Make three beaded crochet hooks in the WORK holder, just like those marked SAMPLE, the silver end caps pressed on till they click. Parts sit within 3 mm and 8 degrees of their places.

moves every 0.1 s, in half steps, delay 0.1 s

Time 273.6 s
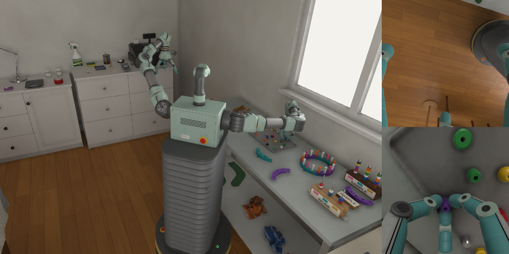C529 R669758675500600500418500557011t500486647i512507647m488507647e652693607 L452664749500600500594500467142t500582647i571459647m429459647e424630689

R499480498m505497497
R499460496i495498498
R504432486
R512412469
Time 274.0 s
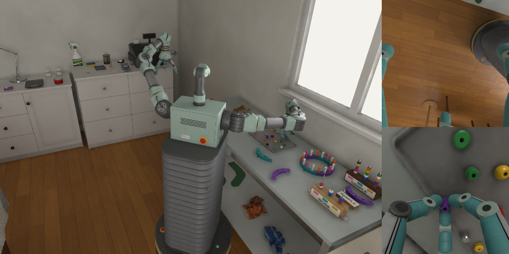C529 R669754675500600500417500556011t500486647i512506647m489506647e652691606 L452664749500600500594500467142t500582647i571459647m429459647e424630689

R524410441
R534420417
R543436398
R547450388
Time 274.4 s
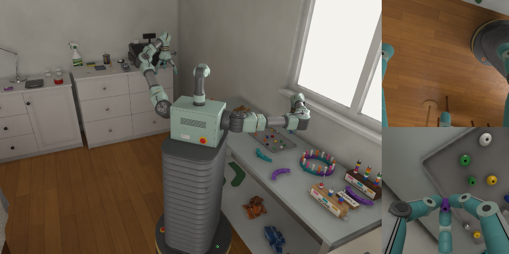C529 R675738662500600500418500557011t500486647i512506647m489506647e654684594 L452664749500600500594500467142t500582647i571459647m429459647e424630689

R547460384
R547466384
R545470383
R540472380
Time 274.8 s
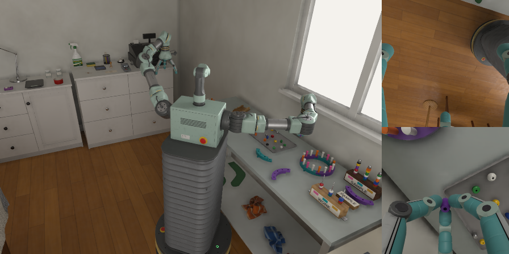C529 R682733644500600500418500557011t500486647i512506647m489506647e654682582 L452664749500600500594500467142t500582647i571459647m429459647e424630689

R532472376500502500500
R526472374
R517472372
R509472372
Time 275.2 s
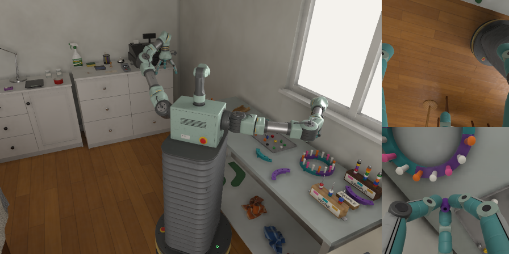C529 R688728623500600500418500557011t500486647i512506647m489506647e652682566 L452664749500600500594500467142t500582647i571459647m429459647e424630689

R500472373
R494474373
R488474372
R481474372
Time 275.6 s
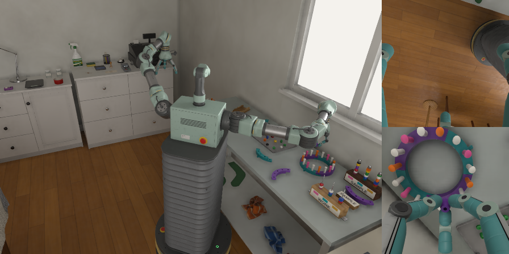C529 R689724597500600500418500557011t500486647i512506647m489506647e644682545 L452664749500600500594500467142t500582647i571459647m429459647e424630689

R475476372
R471476373
R467476374
R465476375i495499498m504497498
